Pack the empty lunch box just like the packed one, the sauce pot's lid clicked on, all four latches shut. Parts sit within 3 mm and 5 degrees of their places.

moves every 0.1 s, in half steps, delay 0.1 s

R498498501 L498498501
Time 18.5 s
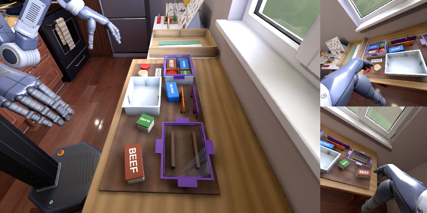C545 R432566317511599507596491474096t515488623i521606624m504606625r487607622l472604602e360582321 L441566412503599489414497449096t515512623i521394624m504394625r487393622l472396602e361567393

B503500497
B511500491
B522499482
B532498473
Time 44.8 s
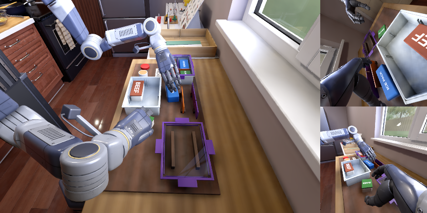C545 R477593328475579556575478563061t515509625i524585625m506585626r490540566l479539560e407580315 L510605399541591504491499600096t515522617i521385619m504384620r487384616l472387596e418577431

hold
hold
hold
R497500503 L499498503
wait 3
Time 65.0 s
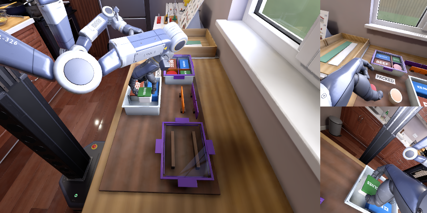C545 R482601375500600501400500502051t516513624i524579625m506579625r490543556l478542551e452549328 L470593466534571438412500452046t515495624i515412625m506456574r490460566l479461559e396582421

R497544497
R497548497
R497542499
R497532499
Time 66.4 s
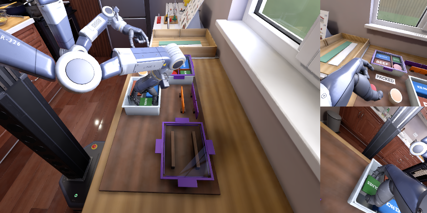C545 R481616375499600503400499503051t515513624i523579625m506579625r490543556l478542551e451551331 L470593466534571438412500452046t515495624i515412625m506456574r490460566l479461559e396582421

R499500496
hold
hold
R497500497
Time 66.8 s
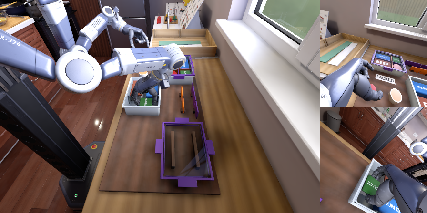C545 R481616375499600503400499503051t516513624i523579625m506579625r490543556l478542551e451551331 L470593466534571438412500452046t515495624i515412625m506456574r490460566l479461559e396582421

hold
hold
Rt500508499i500496499m500496499 L499502498509498505500
Rt500503500i500499500m500499500 L500506496519494510500
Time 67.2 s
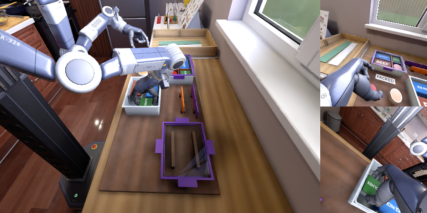C545 R481616375499600503400499503051t515513624i523579625m506579625r490543556l478542551e451551331 L470593466534571438412500452046t515495624i515412625m506456574r490460566l479461559e396582421

Rt500499500i500501500m500501500 L501510493525490514500
Rt500498500i500502500m500502500 L501512493528488517500
R495496498500500489500t500497500i500503500m500503500 L501514493529490519500
R493492499498500479500t501496500i500504500m500504500e490526463 L504514494529490519500
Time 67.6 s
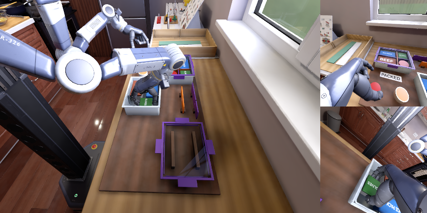C545 R481616375499600503400499503054t515511624i524580625m506580626r490543556l478542551e451551331 L470596466529584454416500446046t515495624i515412625m506456574r490460566l479461559e392582418

R491488499497500471500 L504514494529488519500
R489486500496498467500t500499500i500503500m500503500r500498502l500499501 L504514494527488519500
R490488502496498469500r500497504l500499503 L504514494527488519500
R494490500498500475500i500501500r500498507l501497504 L504516494528488521500
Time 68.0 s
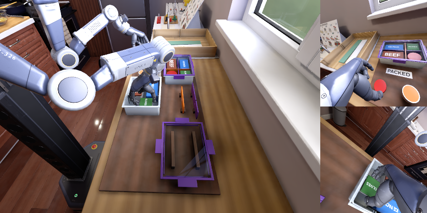C545 R481614375520598501402520502061t516508624i524584625m506584626r490543556l478541551e447558322 L471600466519595475421500439046t515495624i515412625m506456574r490460566l479461559e388582416

R502492499499500481500l501499505 L504514494526490522500
R508496499499500487500r500500503 L503512497523490519500
R513498499501500491500r500500502l500499503 L504510499519492514500
R516498498500500494500r500500502l500500502 L501506497513494510500
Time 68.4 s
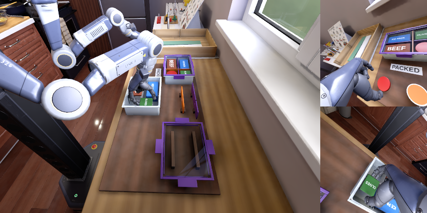C545 R482612375535594500406535502062t515508624i524585625m506585626r490541563l479539556e444560319 L472603466505600495426500433046t515495624i515412625m506456574r490460566l479461559e386582417

R516498498500500494500m500499500r500500502l500500502
R513500499501500491500r500500502 L497500499
R508498499 L497500499501500502500
Ri500499500
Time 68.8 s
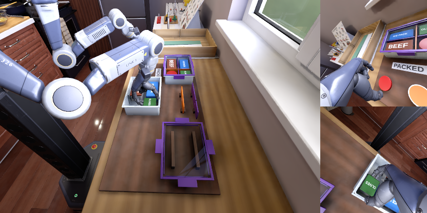C545 R486612375540592500408540502062t515508624i524585625m506585626r490541565l478539559e445560319 L472604466500600500428500431046t515495624i515412625m506456574r490460566l479461559e387582417

hold
hold
hold
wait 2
R493484499 L497518499
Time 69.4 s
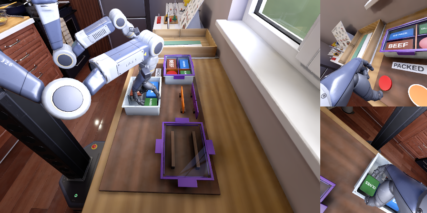C545 R486612375541591500409541502062t515508624i524585625m506585626r490541566l478539559e445560319 L472604466499600500428500431046t515495624i515412625m506456574r490460566l479461559e387582418

R491468499 L497538499499500498500
R493456499 L497548499
R497452497 L498550501
R497458499 L498548501
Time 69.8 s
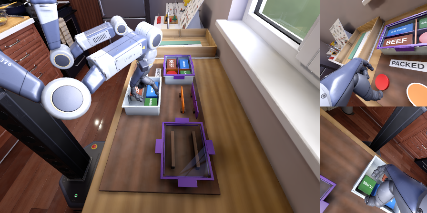C545 R485604375541591500409541502061t515508624i524585625m506585626r490541566l478539559e445559318 L472613466500600500428500431046t515495624i515412625m506456574r490460566l479461559e384581416

R497470499 L497542499
R499484498 L497534499
L497526499
L497514499
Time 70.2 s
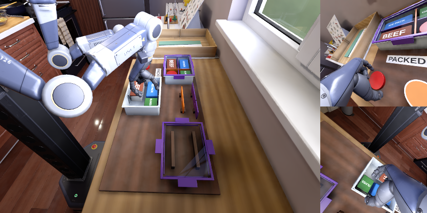C545 R485599375541591500409541502061t515508624i524585625m506585626r490541566l478539559e447557318 L472622466500600500428500431046t515495624i515412625m506456574r490460566l479461559e382581415

R497500499
hold
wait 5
R496494474501510508500t500509500i500491500m500491500 Lt500492500i500505500
R495492446500520517500t500513500i500488500m500488500 L498498501t500490500
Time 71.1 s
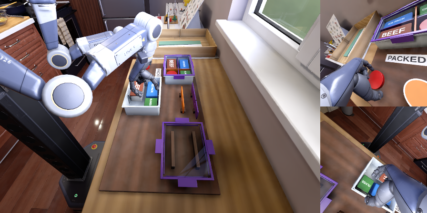C545 R485599374540592499408540503061t515508624i524584625m506585626r490541566l478539559e447558317 L472623466500600500428500431045t515495624i515412625m506456574r490460566l479461559e382581415

R497490422502524521500i500488500m500488500e503496447 Lt500496500i500505500
R496488409503524525500t500510500i500488500m500487500e509484425 L499498498t500497500i500505500
R495488403507524527500t500509500i500495500m500494500e506480418 Lt500500499i500503500
R495488403507526527500t500508500i500495500m500494500e500478420 Lt500494500i500507500m500500499r500499499l500500499
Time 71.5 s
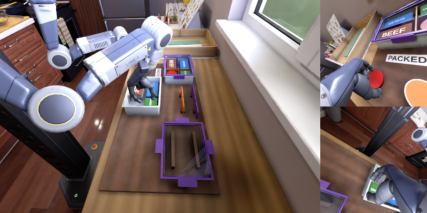C545 R484597359525597496405526518035t515521624i524571625m506571626r490541566l478539559e447557307 L472623466500600500428500431036t515488624i515417625m506456574r490460566l479461559e382581415

R496488409506528526500t500503500i500496500e494478427 L497498499t501489499i501511499m500500497r500500497l500500497
R495490418507530523500t500499500i500499500m500499500e490480433 Lt501487499i501512499
R496492437507532517500t500504499i500497499m500496499r500500499e487482441 Lt501486498i501513498m500500497r500500497
R495494457506536510500t500502500i500499500m500499500r500499500e485484448 Li501513498m500500497r500500497l501499498
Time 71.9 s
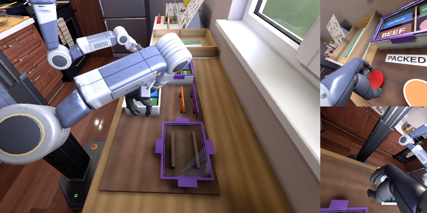C545 R483595339505600498408506539023t515527624i524565626m506565626r490541566l478539559e446553290 L472623466500600500428500431033t515486624i515420625m506456571r490460563l479461557e382581415

R497496477504548505500t500504499i500497500m500497499r500499500e478488451 Lm500500497l501499498
R498500494501560502500t500508498i499495499m500497498r500500498l500500498e467506460 Lm500500497r500500497l501499498
R496500501500570500500t499500500i500501500m500501500r500500501l500500501 Lm500500497r500500497l500500498
R496500501500580500500i500502500r500500501
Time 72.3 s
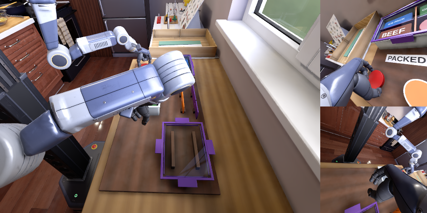C545 R483594333500600500429500570016t516531623i523562625m506562625r490540565l478539559e440551279 L472623466500600500428500431033t515486624i515420625m506456568r490460561l479460555e382581415

R497498499500584500500 Li501513499m500500497r500499497l500500498
R497498499500586500500t500498501 L498496501
R498500501500586500500 L498486501
R498500501500584500500 L498474501m500499498r499499499l500499499
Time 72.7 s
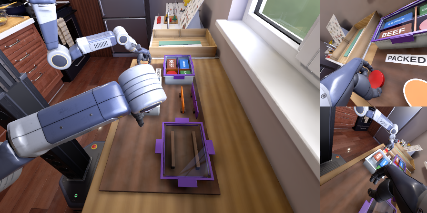C545 R482594333500600500484500599019t515530624i523564625m506564625r490540566l478539560e424562276 L472623466500600500428500431033t515486624i515420625m506456565r490459557l479460552e382581415

R498498501500584500500 L498456501
R496498501500586500500 L499440496
R496500501500586500500 L497440477t501487499r500498499l500499499
R498500501500584500500 L498452453
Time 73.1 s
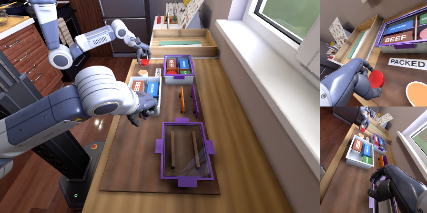C545 R482594333500600501548500588020t515529625i523564625m506564625r490540566l478539560e407573284 L472614466500600500428500431033t515486624i515420625m506455563r490459556l478459551e384581416

R498500501498574501500 L498474432
R497498499498564501500 L499494416
R497500499498548501500 L499502416
R499500498500534500500 L498500425
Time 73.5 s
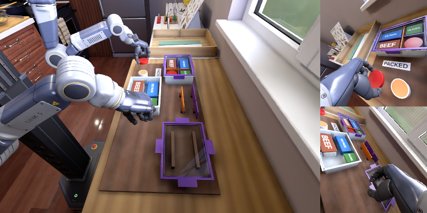C545 R482594333500600501588500547020t515529625i523564625m506564625r490540566l478539560e396580298 L472607452500600500428500431033t515486624i515420625m506455563r490457556l478458551e380581416

R499500492508522503500 L499500444t501488499i501512499
R498500486517514506500 L500500461
R498498479525512507500 L498500479
R497498475531514507500
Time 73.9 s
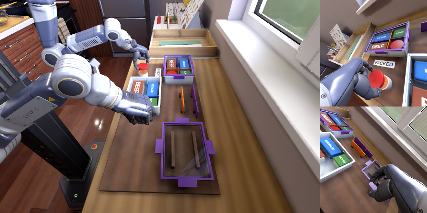C545 R483594332498600508596500529020t515529625i523564625m506564625r490540566l478539560e394581302 L472608439500600500428500431034t515486624i515420625m506455563r490457556l478458551e378580418

R496498474533514508500
R496498474533514508500
R496498474533516506500
R497500475534516504500
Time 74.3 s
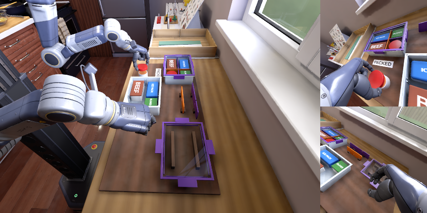C545 R482594327494594532598500518020t515529625i523564625m506564625r490540566l478539560e392581305 L472608438500600500428500431034t515486624i515420625m506455563r490457556l478458551e378580418

R497500475534514504500
R497500475534514504500
R495500476531514503500
R494500479529514501500
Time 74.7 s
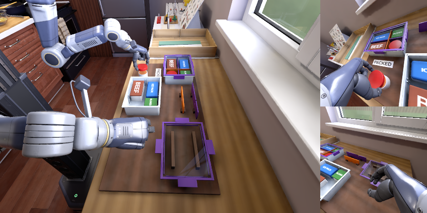C545 R482593322496582557600500507020t515529625i523564625m506564625r490540566l478539560e389582309 L472608438500600500428500431034t515486624i515420625m506455563r490457556l478458551e378580418

R495500483522510500500
R497500488515506500500
R498498494508504499500
R497498499
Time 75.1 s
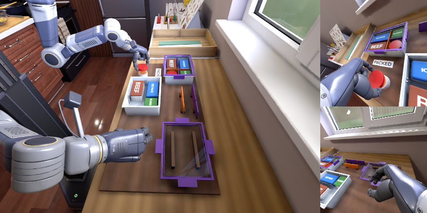C545 R482593319501571570600500499020t515529625i523564625m506564625r490540566l478539560e389582312 L472608438500600500428500431034t515486624i515420625m506455563r490457556l478458551e378580418

R498500501500500500500
R498500501
hold
hold
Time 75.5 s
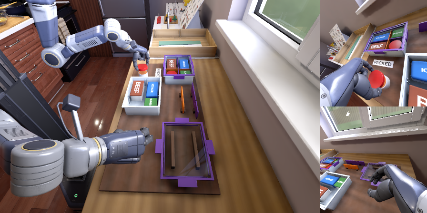C545 R482593319501570571600500498020t515529625i523564625m506564625r490540566l478539560e388582313 L472608438500600500428500431034t515486624i515420625m506455563r490457556l478458551e378580418

R499498503 L498500501
hold
R497500503
hold
L498500501
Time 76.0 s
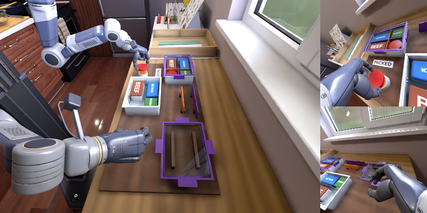C545 R482593319501570571600500498020t515529625i523564625m506564625r490540566l478539560e388582313 L472608438500600500428500431034t515486624i515420625m506455563r490457556l478458551e378580418

hold
L496508501
L496524500499502498500
L496530500
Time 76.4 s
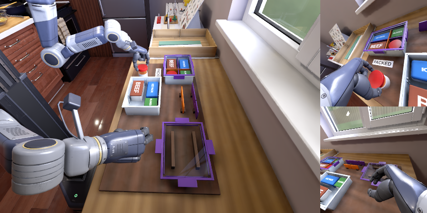C545 R482593319501570571600500498020t515529625i523564625m506564625r490540566l478539560e388582313 L472609438500600500428500431034t515486624i515420625m506455563r490457556l478458551e377580418

L497526499499500498500
L498522501
L498516501
L498510501
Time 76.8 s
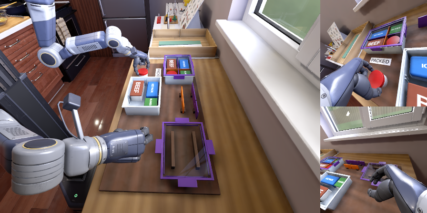C545 R482593319501570571600500498020t515529625i523564625m506564625r490540566l478539560e388582313 L472615438501600500427500431033t515486624i515420625m506455563r490457556l478458551e375580417

hold
hold
Lt500491499i500510499
Lt500497500i500503500
Lt500501500i500499500
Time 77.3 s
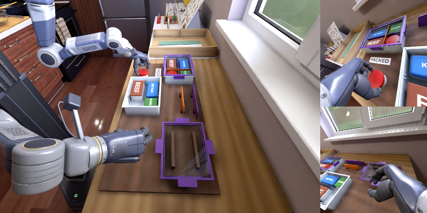C545 R482593319501570571600500498020t515529625i523564625m506564625r490540566l478539560e388582313 L472616438501600499427500431034t515486624i515420625m506455563r490457556l478458551e374580417

Lt500502500i500498500
Lt500503500i500497500
Lt500504500i500496500
Lt500506500i500495500m500501505r500502504l500502503
Li500497500m500502507r500501504l500501503
Lt500503500m500502508r500502507l501502506
Lm500500506r500500504l501501503
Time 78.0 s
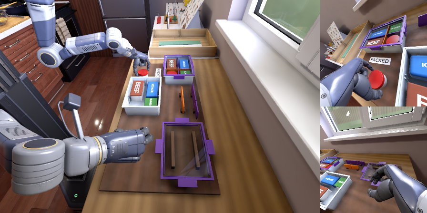C545 R482593319501570571600500498020t515529625i523564625m506564625r490540566l478539560e388582313 L472616438501600499427500431043t515493625i515413625m506457568r490458559l478459553e374580417

L498498501m500499504
L498488501m500499503r500500502l500500502
L497476499
L497474499r500500502
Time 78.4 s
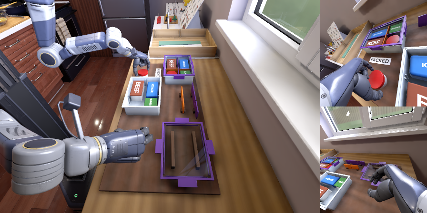C545 R482593319501570571600500498020t515529625i523564625m506564625r490540566l478539560e388582313 L472615438501600500427500431044t515494624i515413625m506457573r490459563l479460556e375580417

L497480497r500500502l500500502
L483486485496500506500
L469492471493500509500r500501501
L467502470493500509500r500501501l501501501
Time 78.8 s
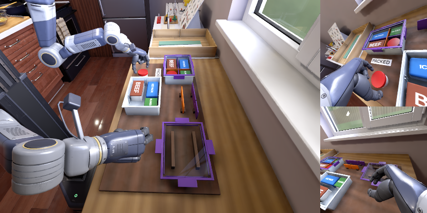C545 R482593319501570571600500498020t515529625i523564625m506564625r490540566l478539560e388582313 L470611436499600498428498431044t515494624i515413625m506456574r490459565l478460559e375580417

L474510478494500507500
L487516488
L494520496499500503500
L497524499
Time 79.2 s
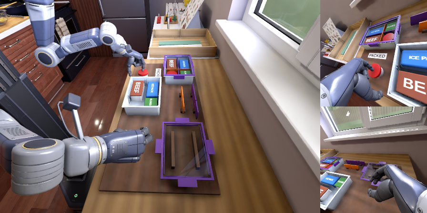C545 R481593319501570571600500498020t515529625i523564625m506564625r490540566l478539560e388582313 L465612431495600495428493431044t515494624i515413625m506456574r490460566l479461560e372579417

L496530500
L494530500
Li501499501
Li502499501
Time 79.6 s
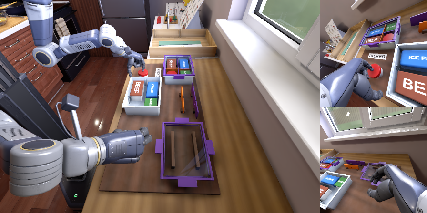C545 R481593319501570571600500498020t515529625i523564625m506564625r490540566l478539560e388582313 L466613431498600496428496431044t515494624i514413625m506456574r490460566l479461560e371579417

hold
hold
L496510500i502498501
L497494503495500509500
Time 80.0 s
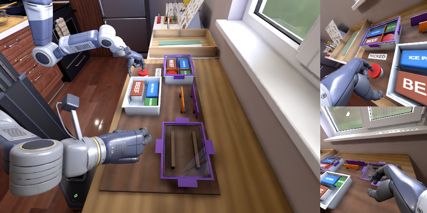C545 R481593319502570571600500498020t515529625i523564625m506564625r490540566l478539560e388582313 L465613431498600497428496431044t515494624i515413625m506456574r490460566l479461560e371579417

L512488514499500503500
L526486526503500497500
L529492529506500493500i499501500
L526500526506500493500i499501499
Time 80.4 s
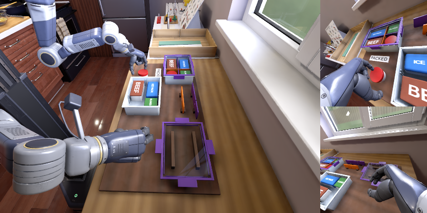C545 R482593319501570571600500498020t515529625i523564625m506564625r490540566l478539560e388582313 L470611436499600498428498431045t515494624i516412626m506456574r490460566l479461560e375580417

L513512516505500496500
L503522507
L498524501
L497520499
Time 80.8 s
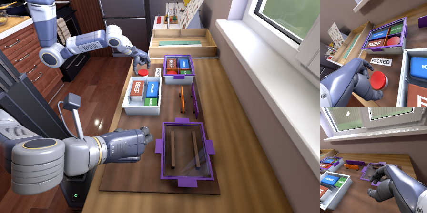C545 R482593319501570571600500498020t515529625i523564625m506564625r490540566l478539560e388582313 L472614438500600500428500431045t515494624i515413625m506456574r490460566l479461560e376580417

L497512499
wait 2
Lt500497500i500505500
Lt500496500i500506500
Li500506500
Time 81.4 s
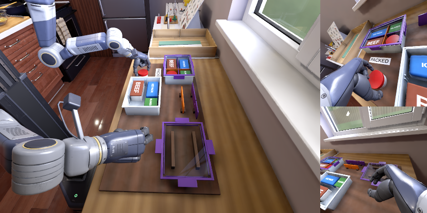C545 R482593319501570571600500498020t515529625i523564625m506564625r490540566l478539560e388582313 L472616438500600500428500431042t515493624i515415625m506456574r490460566l479461560e375580417

Lt500496500i500505500
Li500501500
Lt500497500
Lt500496500i500499500
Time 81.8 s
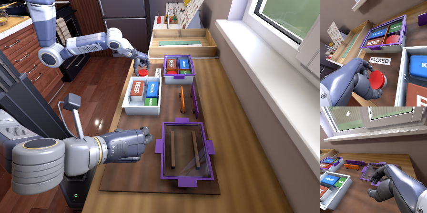C545 R482593319501570571600500498020t515529625i523564625m506564625r490540566l478539560e388582313 L472616438500600500428500431036t515489624i515419625m506456574r490460566l479461560e375580417

Lt500499500i500503500
Lt501493500i501509500m500500499r500500498l500499498
Lt501487499i501515499m500500497r500500497l500500497
Lt501484498i501516498l501500497
Lt501483498i501516498m500500497r500500497l501500497
